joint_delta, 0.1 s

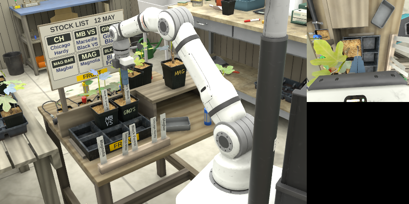R joints 15 38 72 0 70 -88, 673 -160 228, 0 0 -100, -96 28 0, 0. Torso joints 481. Base. Camera -315 814 822, 58 -68 -45, -78 -62 -7

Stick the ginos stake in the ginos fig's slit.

R500509514500478501500 B500500500
